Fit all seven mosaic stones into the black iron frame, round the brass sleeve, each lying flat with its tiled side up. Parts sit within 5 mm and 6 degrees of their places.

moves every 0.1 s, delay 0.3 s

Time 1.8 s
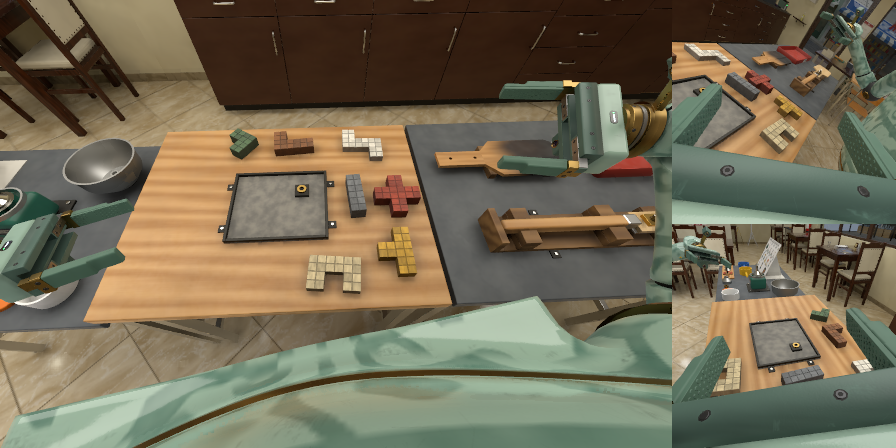C560 R561562322403512523519473595110e615592248 L425579292590506544544472415110e385588197

hold
L500499501
L500499504501499498500
L499498510502497496500e502504504
L499496517503494494500e503505506
L498494524504492492500e504507510
L496493530504490489500e506510513
L495493537504488487500e507512517
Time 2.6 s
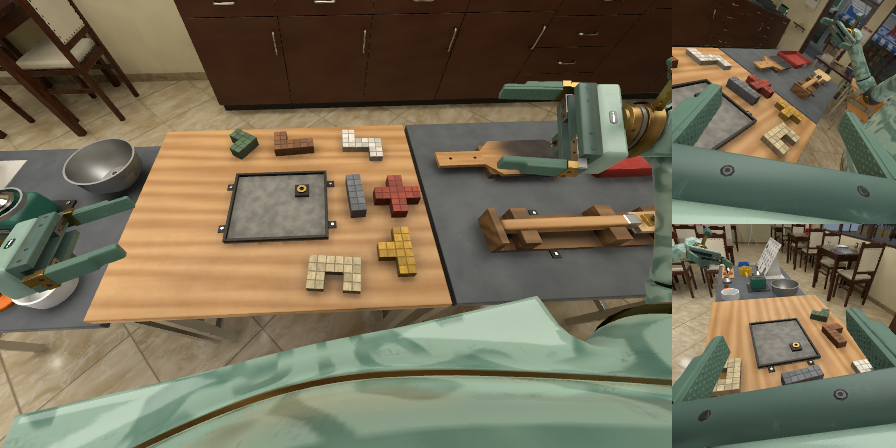C560 R561562323403512523519473595110e615592248 L425579295588502547545472415110e386589199

L494494543503485485500e509514521
L493495550501483483500e510514524
L492498555499482482500e512514529
L493503558497482482500e513513532
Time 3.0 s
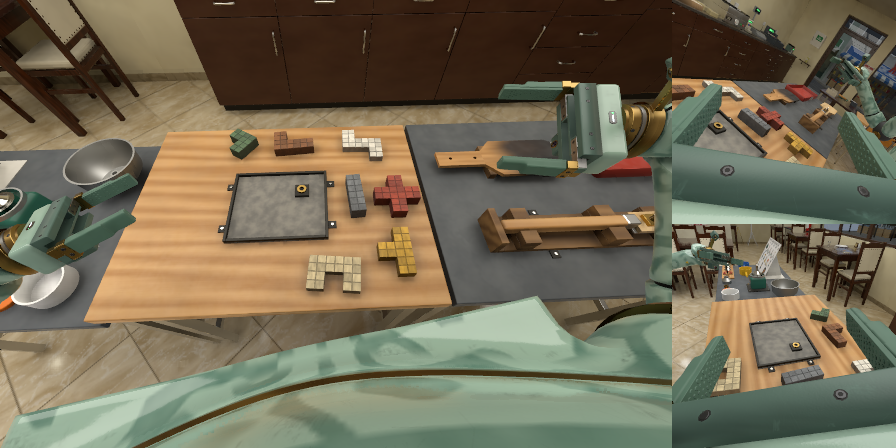C560 R561562323403512523519473595110e615592248 L423576307581487557551469420110e388593204

L495509561494481482500e514511536
L500516563490481483500e514509538
L506523565485482484500e515506542
L514530564481484487500e515502544
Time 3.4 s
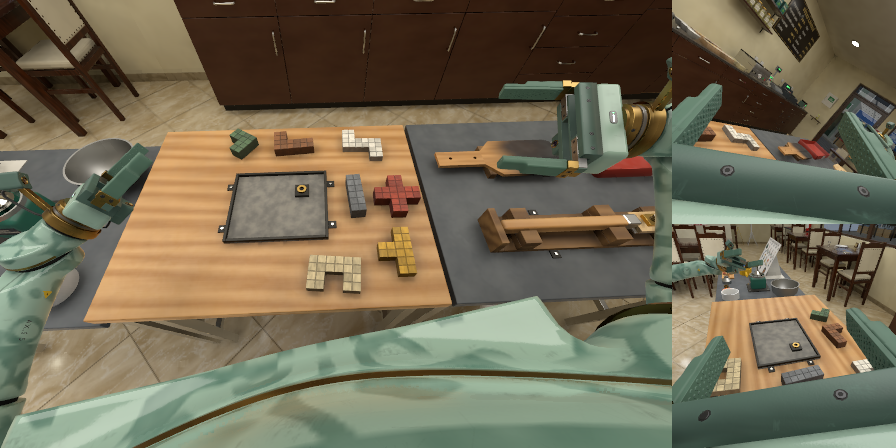C560 R561562323403512523519473595110e616592248 L420576333556469577560451436110e394599221

L522536561479485490500e516498546
L529541554476487495500e516494546
L535545546473490499500
L536542537473491503500
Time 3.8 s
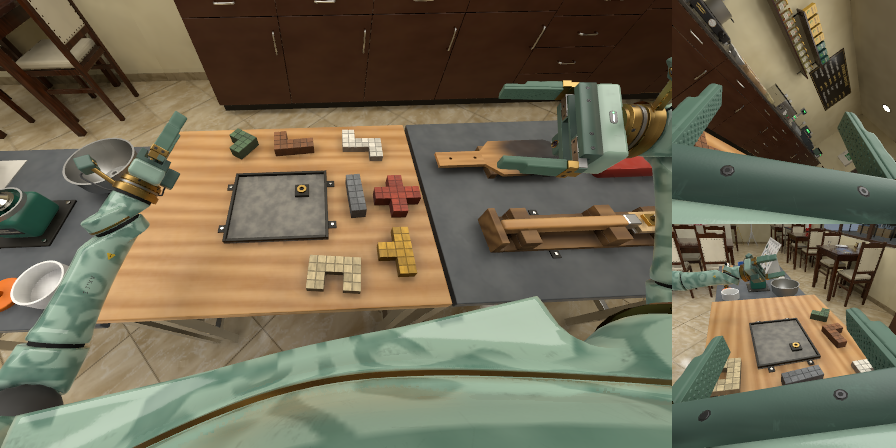C560 R561562322403512523519474595110e616592248 L424586360529478593559427464110e401601240

L536542528473492508500
L533539520473493512500
L528534512474495515500e517477539
L520527505476496518500e516474536
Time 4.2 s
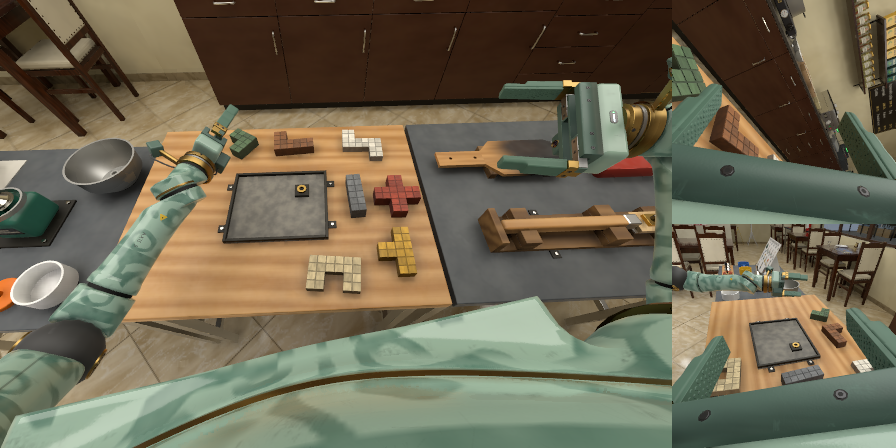C560 R561562322403512523519473595110e615592248 L440604379515514598561421502110e409595259

L510520500479496520500e515474532
L503513498481495521500e515474529
L497506496483495521500e514476525
L493500496486496520500e513477521
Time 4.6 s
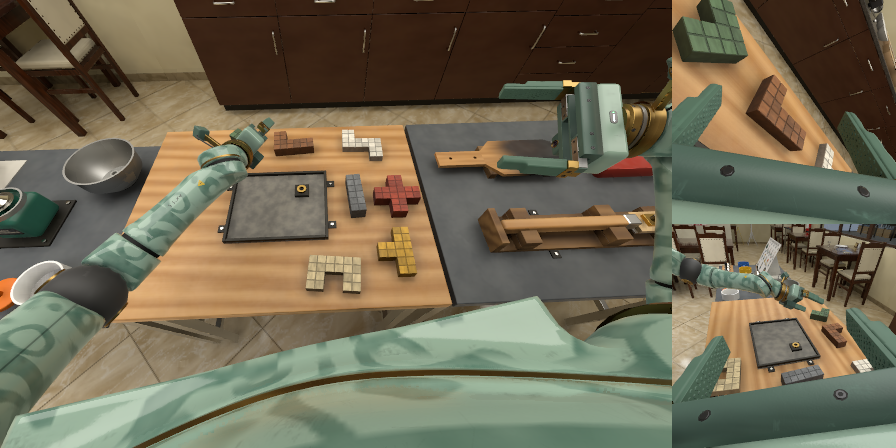C560 R561562322403512523519473595110e615592248 L450617384503546589574440529110e414588270

R500499499 L490496495488496518500e511479517
L489493495491496516500e510482514
L490492496493497514500e508485511
L492492498494498510500e507488508
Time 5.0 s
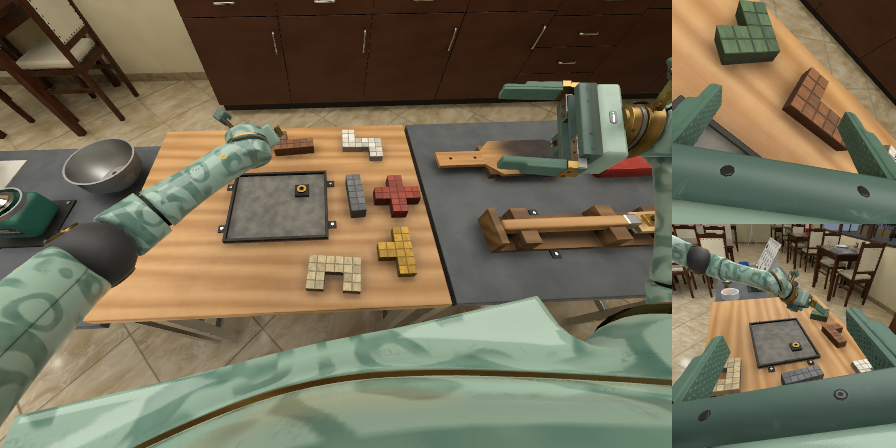C560 R561562322403512523519474595110e615592248 L450621382481564575586474544110e420578281

L494494498496498507500e505493505
L497496499e503496503
hold
hold
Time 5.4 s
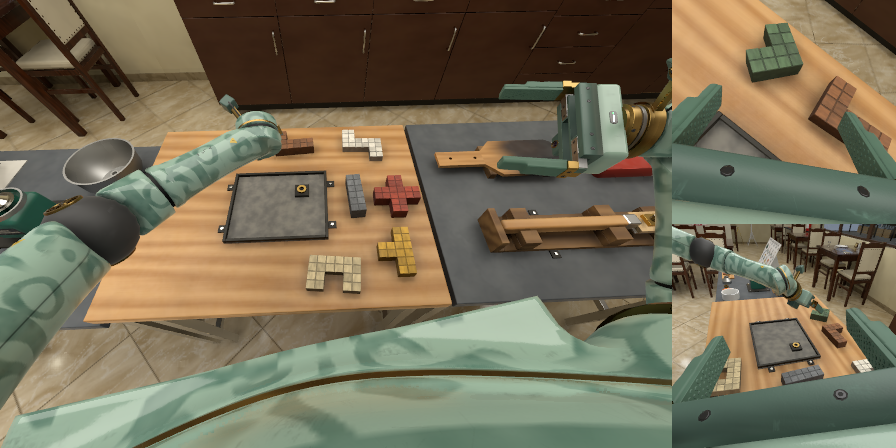C560 R561562322403512523519474595110e615592248 L446619381465566566587496550110e424571286

hold
B500500498
B502501489
B504502476
B506503461
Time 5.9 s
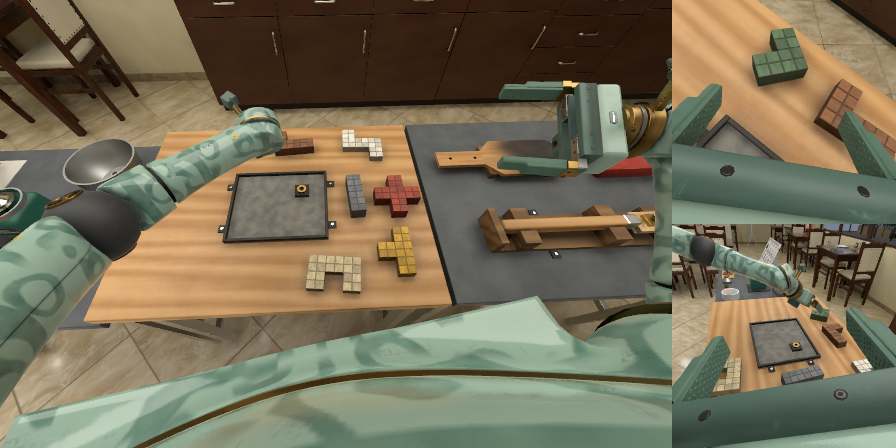C560 R561562322403512522519474595110e615592248 L445618381462566565586500551110e424570287

B508504448
B509504438
B511504430
B511505427
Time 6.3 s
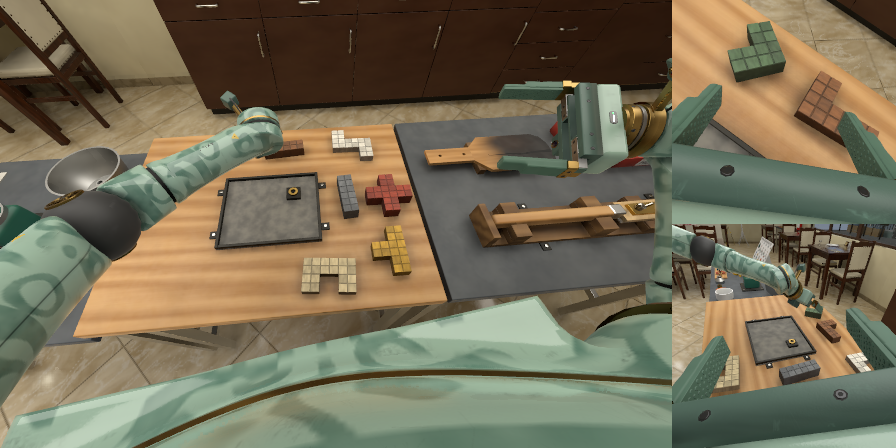C560 R561562322403512522519474595110e616592246 L445618381462566565586500551110e426570289

B511505425
B511505427
B511505433
B509504441
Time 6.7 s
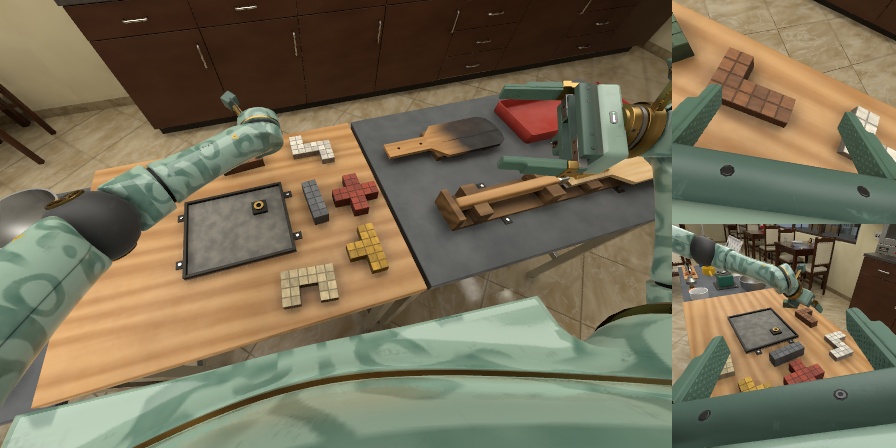C560 R561562322403512523519474595110e616592245 L445618381462566565586500551110e426570289

B507503451
B506503463
B504502478
hold
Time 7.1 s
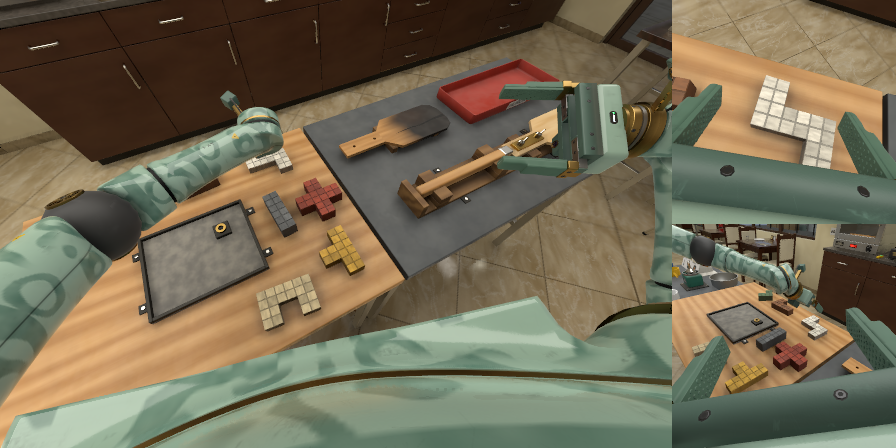C560 R561562322403512523519474595110e616592246 L445618381462566565586500551110e426570288

hold
hold
L500499499
hold
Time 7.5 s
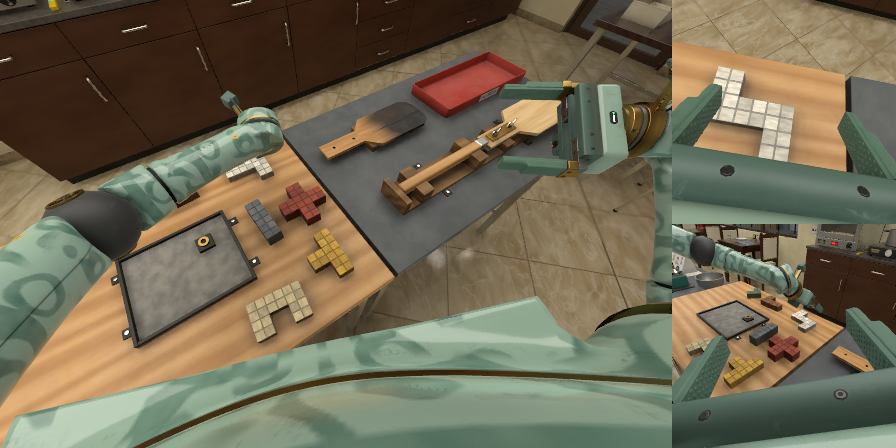C560 R561562322403512523519474595110e615592248 L445618381462566565586500551110e425570286

hold
hold
L502503499500500500460
L504507499500500500460
L505513499500500500468
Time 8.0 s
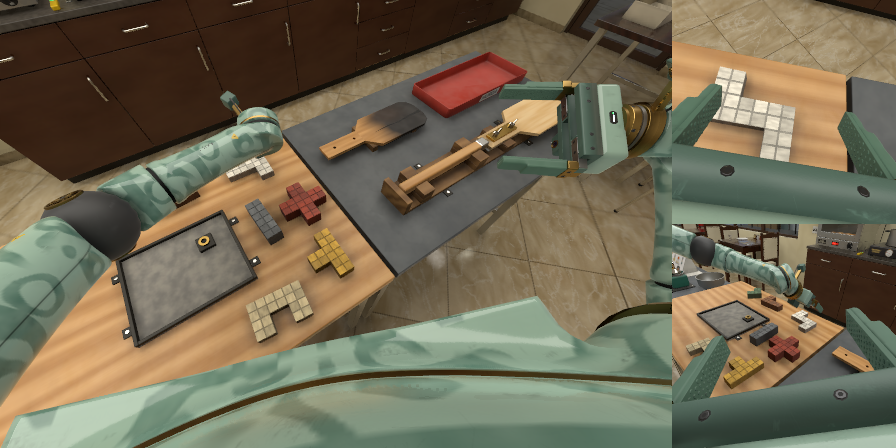C560 R561562322403512522519474595110e615592248 L445618381462566565586500551110e424570286

L504517499
L504522499
L504524499
L503526499500499500500
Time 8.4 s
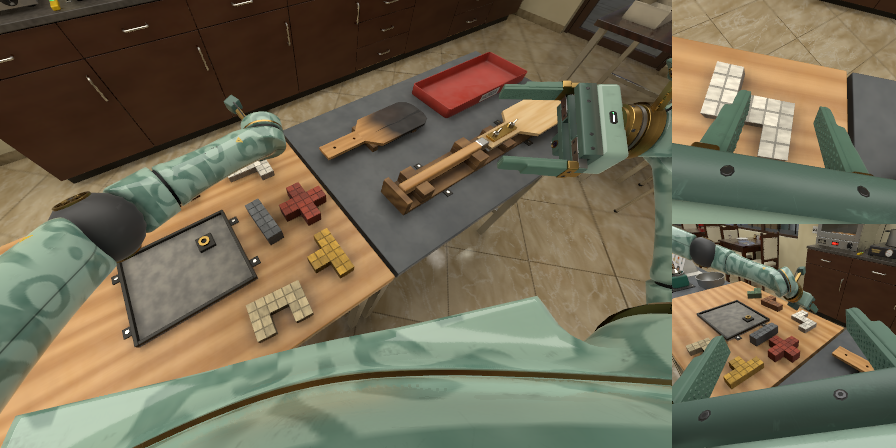C560 R561562322403512523519474595110e615592248 L446621381462566565586500551060e426572286

L501525499
L500522499
L500520499
L500515500
